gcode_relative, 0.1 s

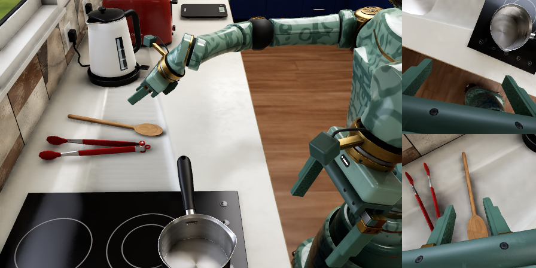R 735 -92 114, 69 -22 -69, -30 -96 1, 44. L 420 454 242, 33 3 -94, 17 -99 3, 110. Camera 589 805 654, -2 -80 -60, -100 2 1

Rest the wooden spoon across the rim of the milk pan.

T1 G91 G1 X-0.7 Y0.4 Z-8.2
T2 G91 G1 X0.3 Y0.2 Z-9.1
